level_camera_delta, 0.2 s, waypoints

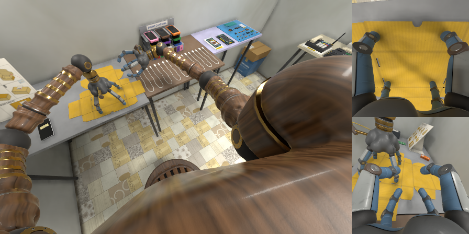R -352 546 691, -90 26 -34, -21 44 87, 79, tips 0 -49 179, 50 0 179, 0 49 179, -50 0 179. L -458 659 505, 0 100 0, -31 0 -95, 195, tips 0 109 179, 109 -1 179, -1 -112 178, -111 -2 178. Base. Head -26 61. Camera 1496, 0 88 48, 100 0 0

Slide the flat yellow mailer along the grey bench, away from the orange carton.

R500507499500500500501t500500500i501500500m500501500r499500500 L515506476500495500492t500499500i500502501m502505502r504502502 B500500500
